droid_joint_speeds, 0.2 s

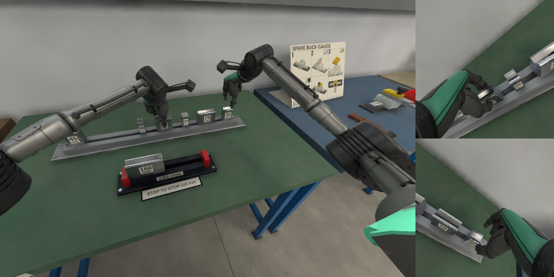R joints 69 45 -43 78 51 -74 20, 665 -315 119, 1 0 -100, 100 0 1, 29, tips 15 16 124, 15 77 126, 7 43 74, -10 40 66, -22 39 59. L joints 89 4 -81 58 46 -70 58, 667 -51 72, 1 0 -100, -100 1 -1, 24, tips 15 -26 124, 23 -65 125, 7 -65 125, -10 -40 63, -21 -40 57. Torso joints 228. Base. Camera 146 -29 445, 69 -27 -67, -33 -94 5

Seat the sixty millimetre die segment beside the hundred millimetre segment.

[0.00, 0.00, 0.00, 0.00, 0.00, 0.00, 0.00, 0.70, 0.000, 0.000, 0.000, 0.000, 0.000, 0.000, 0.000, 0.000, 0.000, 0.000, 0.000, 0.000, 0.000, 0.000, 0.000, 0.00, 0.00, 0.00, 0.00, 0.00, 0.00, 0.00, 0.90, 0.000, 0.000, 0.000, -0.002, 0.008, -0.002, -0.002, 0.007, 0.000, 0.000, 0.000, -0.006, 0.000, 0.000, 0.000, 0.000, 0.000, 0.000, 0.00]
